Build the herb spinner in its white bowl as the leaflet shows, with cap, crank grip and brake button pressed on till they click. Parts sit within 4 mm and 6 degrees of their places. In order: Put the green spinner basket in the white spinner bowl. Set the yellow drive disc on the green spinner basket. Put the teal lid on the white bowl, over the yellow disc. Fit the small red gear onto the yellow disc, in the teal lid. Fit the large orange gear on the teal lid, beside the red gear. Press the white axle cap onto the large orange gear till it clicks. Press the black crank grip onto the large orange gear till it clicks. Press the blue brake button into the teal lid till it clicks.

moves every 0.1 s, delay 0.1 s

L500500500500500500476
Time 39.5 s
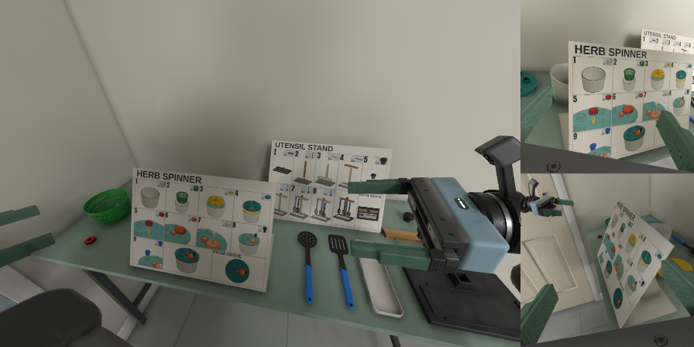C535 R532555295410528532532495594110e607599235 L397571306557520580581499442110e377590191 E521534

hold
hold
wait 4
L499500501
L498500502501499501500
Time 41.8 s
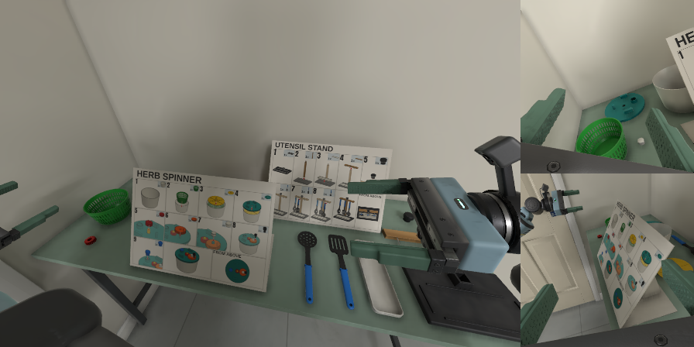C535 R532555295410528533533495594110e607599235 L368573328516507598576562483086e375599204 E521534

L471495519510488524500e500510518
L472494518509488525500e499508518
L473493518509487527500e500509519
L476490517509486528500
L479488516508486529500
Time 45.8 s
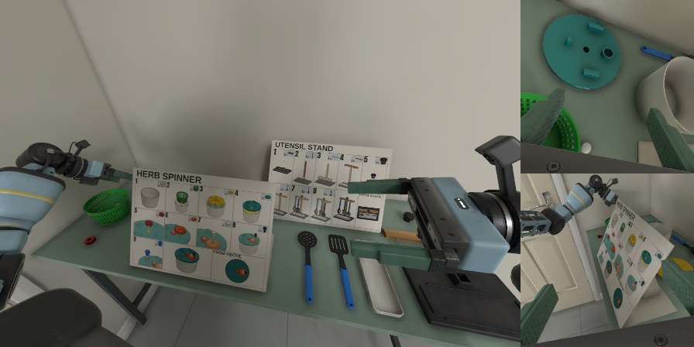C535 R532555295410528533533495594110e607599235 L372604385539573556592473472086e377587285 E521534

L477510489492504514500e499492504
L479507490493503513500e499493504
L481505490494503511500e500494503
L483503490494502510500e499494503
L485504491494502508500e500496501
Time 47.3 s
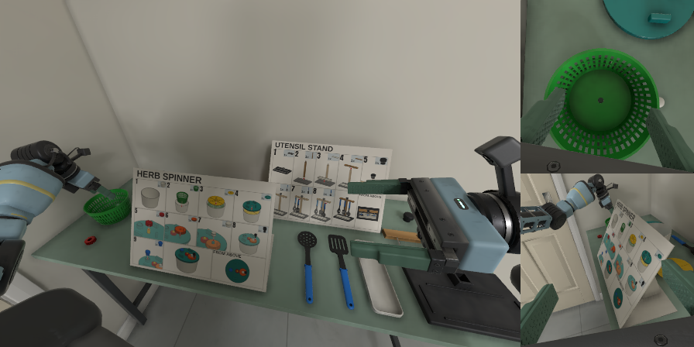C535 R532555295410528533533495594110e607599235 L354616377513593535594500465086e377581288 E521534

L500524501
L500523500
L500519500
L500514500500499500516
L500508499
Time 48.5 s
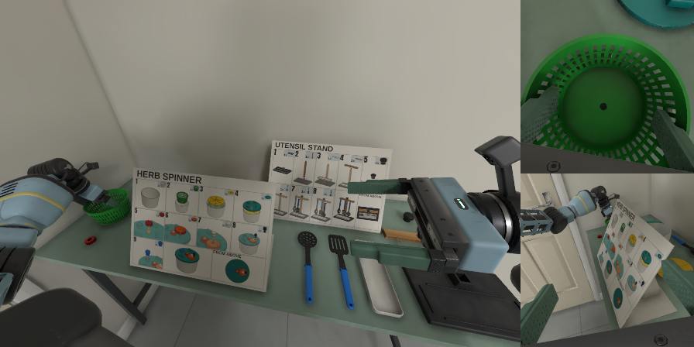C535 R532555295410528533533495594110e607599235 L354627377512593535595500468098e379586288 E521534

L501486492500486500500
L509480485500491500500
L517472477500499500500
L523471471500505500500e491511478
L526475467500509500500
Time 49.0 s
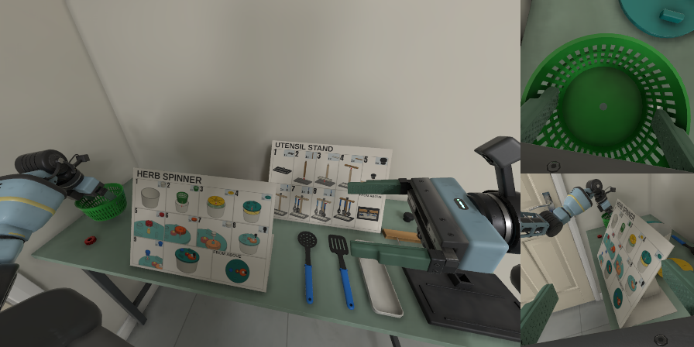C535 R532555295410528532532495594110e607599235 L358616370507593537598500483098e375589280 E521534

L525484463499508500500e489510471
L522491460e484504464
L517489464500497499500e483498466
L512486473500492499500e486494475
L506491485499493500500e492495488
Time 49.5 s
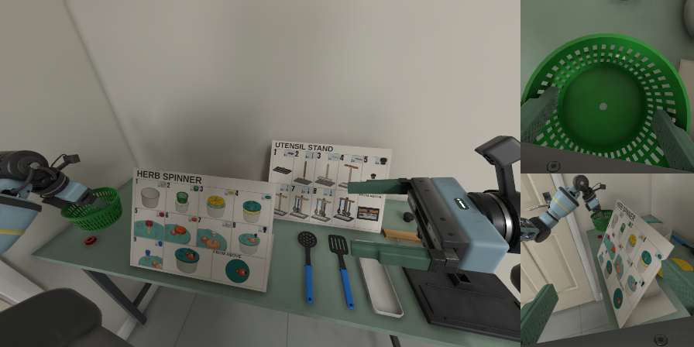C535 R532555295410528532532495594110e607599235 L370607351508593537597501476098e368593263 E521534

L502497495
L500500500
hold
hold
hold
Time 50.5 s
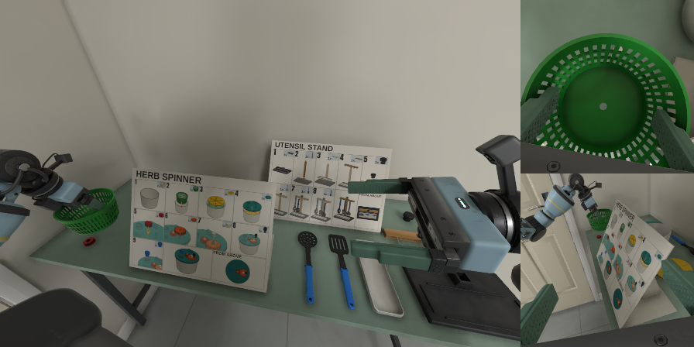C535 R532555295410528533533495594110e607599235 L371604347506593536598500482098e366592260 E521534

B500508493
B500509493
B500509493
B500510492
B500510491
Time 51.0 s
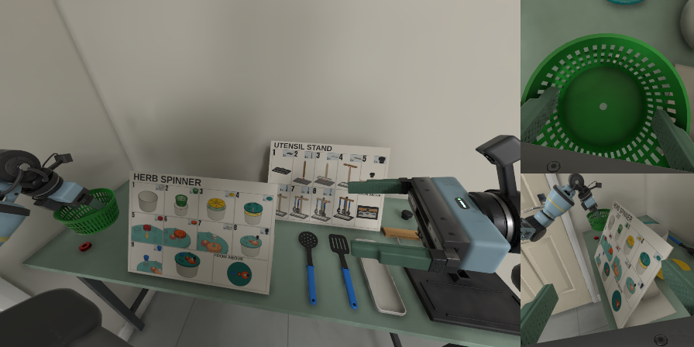C535 R532555295410528533533495594110e607599235 L371604347506593536598500482098e367592259 E521534

B500510492
B500510492
B500509492
B500508493
B500508494
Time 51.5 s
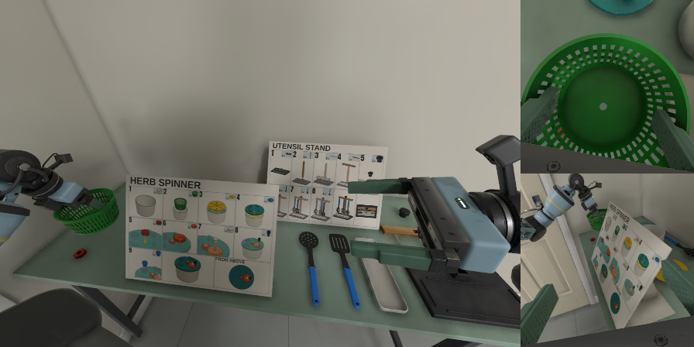C535 R532555295410528533533495594110e607599235 L371604347506593536598500482098e367592260 E521534

B500507495
B500505496
B500503497
B500502498
hold
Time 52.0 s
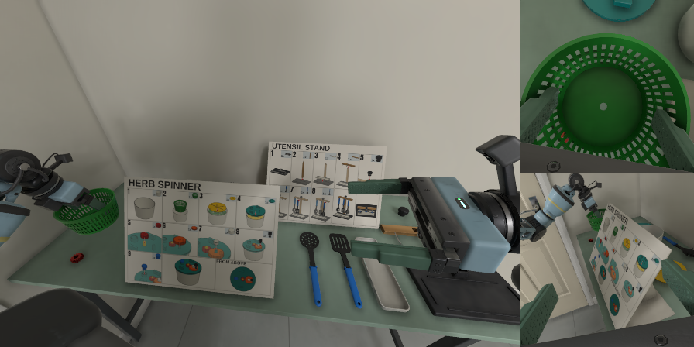C535 R532555295410528533533495594110e607599235 L371604347506593536598500482098e366592260 E521534

B500501499
B500503498
B500504497
B500506496
B500507494
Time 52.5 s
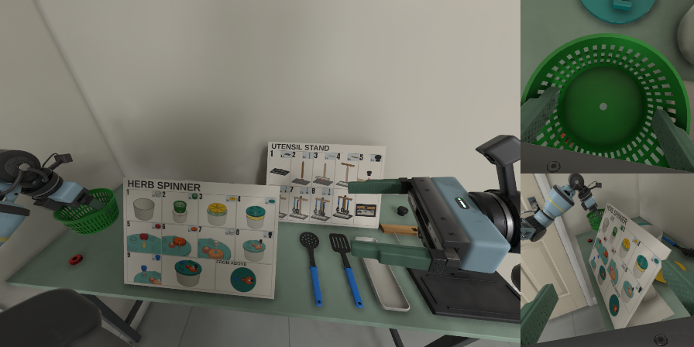C535 R532555295410528533533495594110e607599235 L371604347506593536598500482098e366592260 E521534

B500508493
B500509493
B500509493
B500510492
B500510491
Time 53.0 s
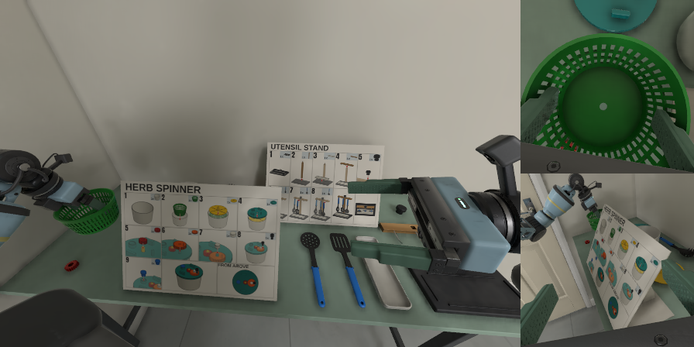C535 R532555295410528533533495594110e607599235 L371604347506593536598500482098e367592259 E521534

B500510492
B500510492
B500509492
B500508493
B500508494
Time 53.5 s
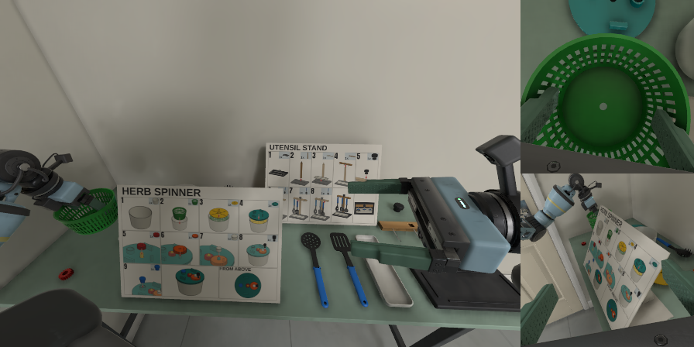C535 R532555295410528533533495594110e607599235 L371604347506593536598500482098e367592260 E521534

B500507495
B500505496
B500503497
hold
hold
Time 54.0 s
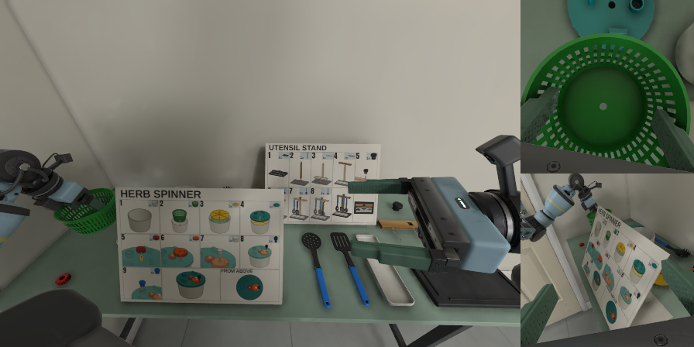C535 R532555295410528533533495594110e607599235 L371604347506593536598500482098e366592260 E521534

B500501499
B500503498
B500505497
B500506495
B500507494
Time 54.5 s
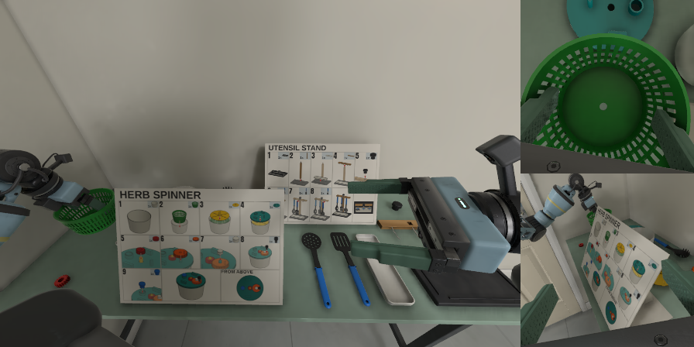C535 R532555295410528533533495594110e607599235 L371604347506593536598500482098e366592260 E521534

B500508494
B500509493
B500510492
B500510492
B500510492
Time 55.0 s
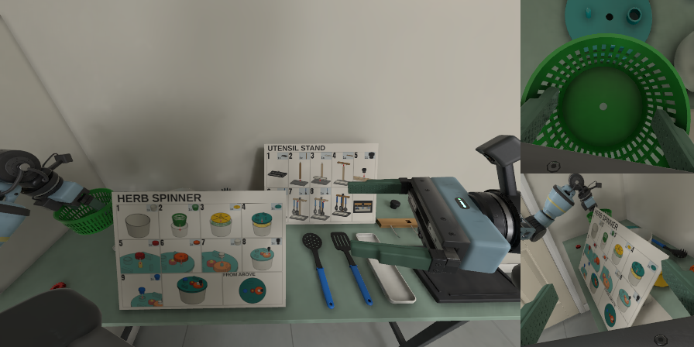C535 R532555295410528533533495594110e607599235 L371604347506593536598500482098e367592259 E521534

B500510492
B500510492
B500509492
B500508493
B500507494
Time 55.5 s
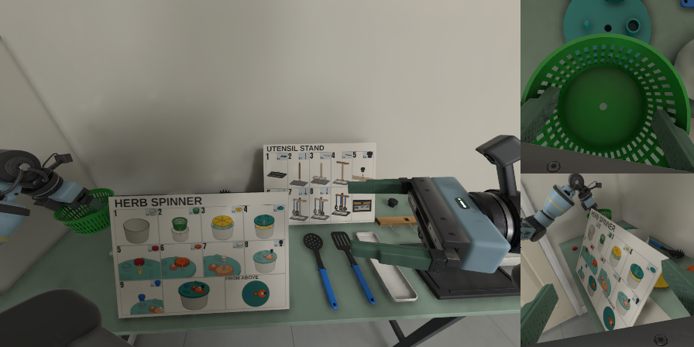C535 R532555295410528533533495594110e607599235 L371604347506593536598500482098e367592259 E521534

B500506495
B500505496
B500504497
hold
B500501499
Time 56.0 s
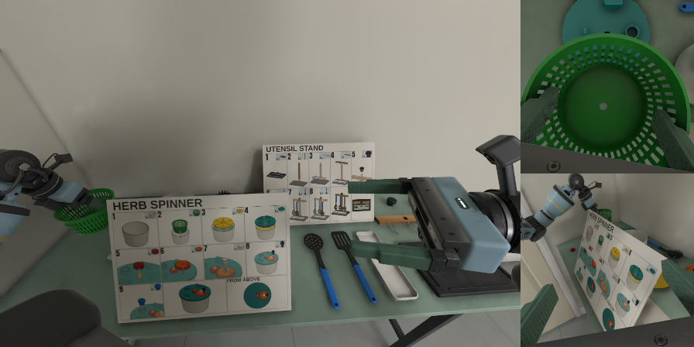C535 R532555295410528533533495594110e607599235 L371604347506593536598500482098e366592260 E521534

hold
B500503498
B500505496
B500506495
B500507494
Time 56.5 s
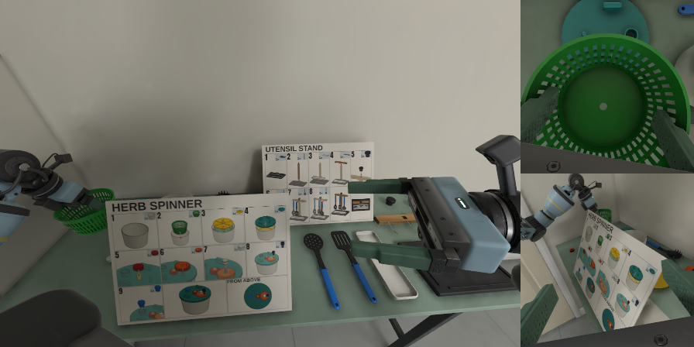C535 R532555295410528533533495594110e607599235 L371604347506593536598500482098e366592260 E521534

B500508494
B500509493
B500509492
B500510492
B500510492
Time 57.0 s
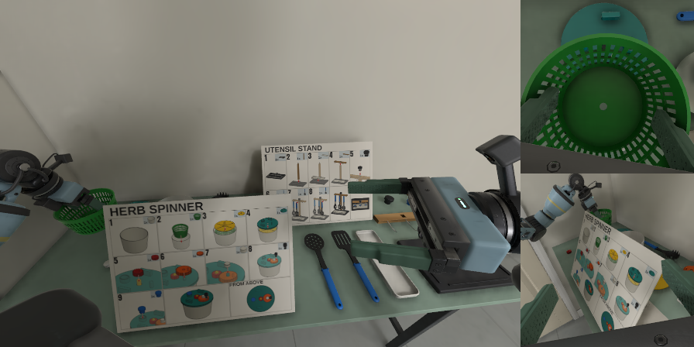C535 R532555295410528533533495594110e607599235 L371604347506593536598500482098e367592259 E521534

B500510492
B500510492
B500509493
B500508493
B500507494
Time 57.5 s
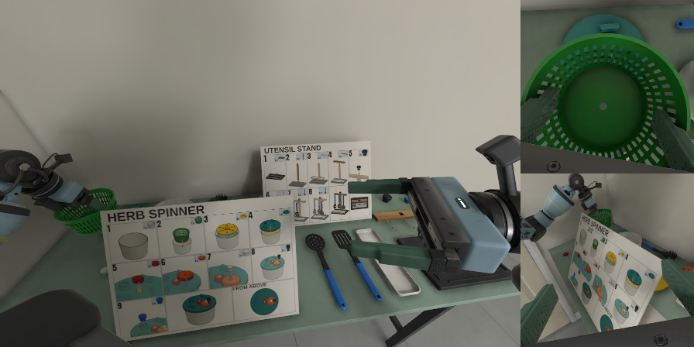C535 R532555295410528533533495594110e607599235 L371604347506593536598500482098e367592260 E521534

B500506495
B500504497
B500503498
hold
B500501499
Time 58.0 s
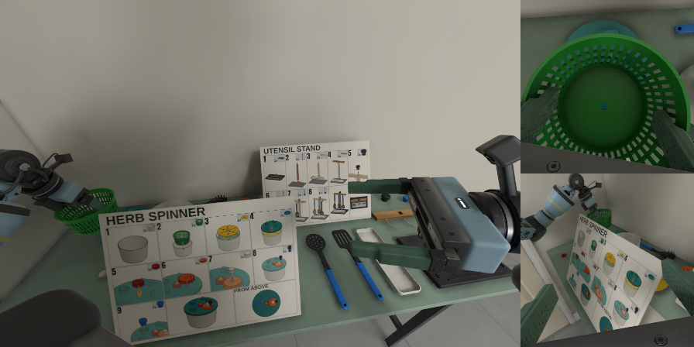C535 R532555295410528533533495594110e607599235 L371604347506593536598500482098e366592260 E521534

B500501498
B500503497
B500505496
B500507495
B500508494
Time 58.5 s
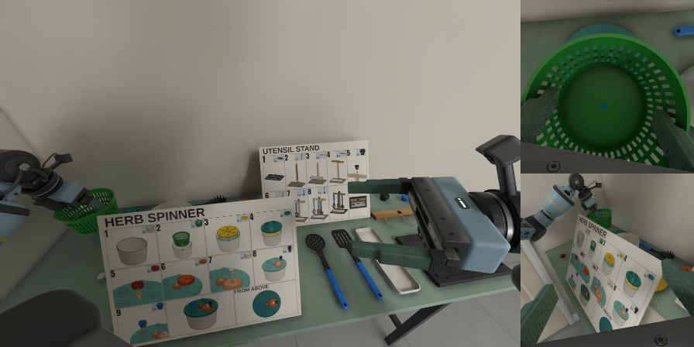C535 R532555295410528533533495594110e607599235 L371604347506593536598500482098e366592260 E521534

B500508493
B500509492
B500510492
B500510492
B500510492
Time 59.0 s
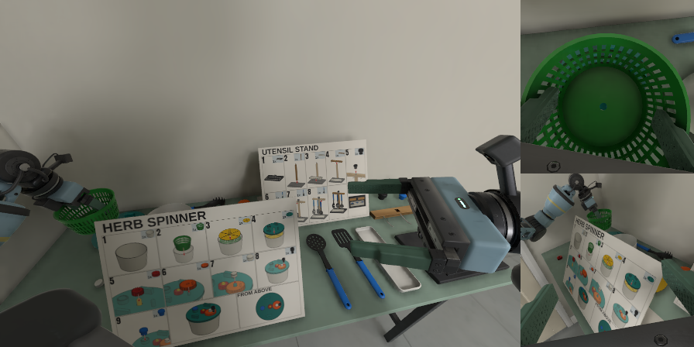C535 R532555295410528533533495594110e607599235 L371604347506593536598500482098e367592259 E521534

B500510492
B500509493
B500509493
B500508493
B500507494
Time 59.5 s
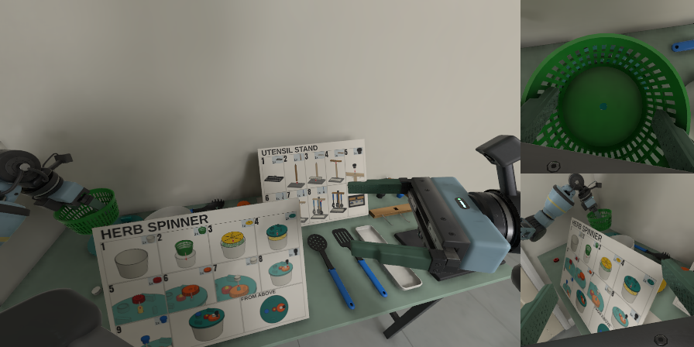C535 R532555295410528533533495594110e607599235 L371604347506593536598500482098e367592260 E521534

B500505496
B500504497
hold
hold
B500502498
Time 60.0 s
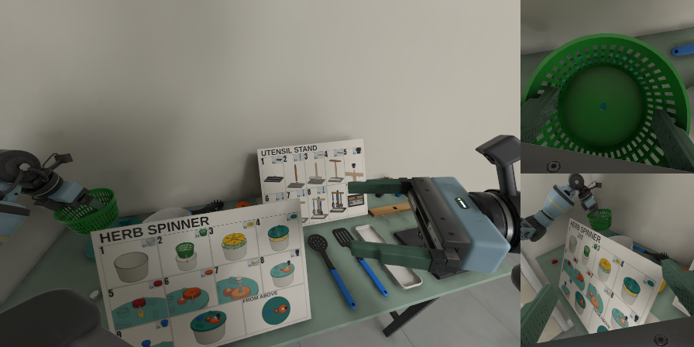C535 R532555295410528533533495594110e607599235 L371604347506593536598500482098e366592260 E521534

B500505496
hold
hold
hold
hold
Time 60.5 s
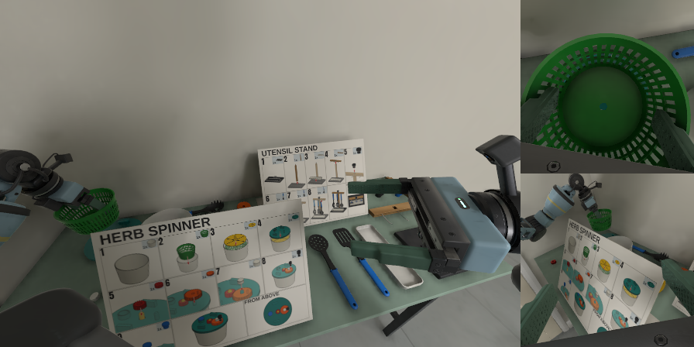C535 R532555295410528533533495594110e607599235 L371604347506593536598500482098e367592260 E521534

hold
hold
hold
hold
L514495504500508500500e493487500
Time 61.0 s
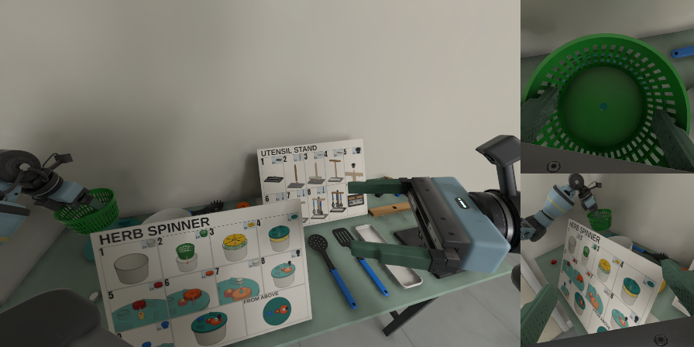C535 R532555295410528533533495594110e607599235 L371604347506593536598500482098e366592260 E521534

L528490508500516500500e491478506
L536488510500519500500
L539488511500519500500
L540489510500519499500
L539490507500519499500
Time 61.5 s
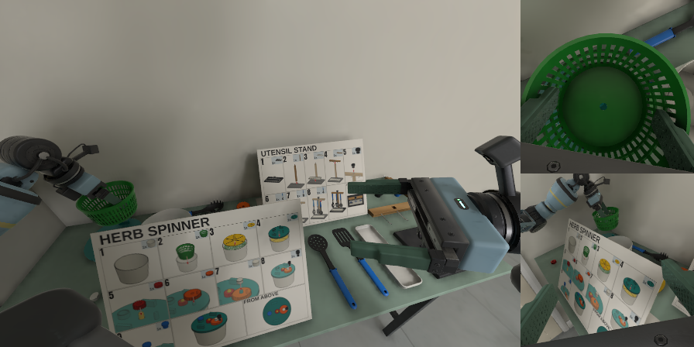C535 R532555295410528533533495594110e607599235 L388599352516593533589501454099e363583265 E521534

L538492502500519499500
L537494498501519500500
L535497494501519500500
L533498492500519499500
L530500490500519499500
